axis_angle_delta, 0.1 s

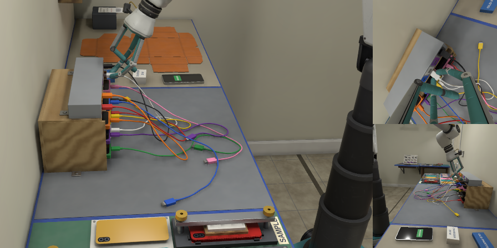R 629 -413 1032, 46 -18 -87, -82 29 -49, 39, tips 0 53 154, 13 2 198, -12 2 198. Base. Camera 1068 762 1596, -44 -74 -50, -87 48 5

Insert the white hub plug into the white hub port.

position: 0.4 -0.2 0.0; gripper: 2.4; thumb: 0.0 0.0 0.0; index: -1.6 -0.1 -0.5; middle: 1.6 -0.1 -0.6
base: 0.0 0.0 0.0
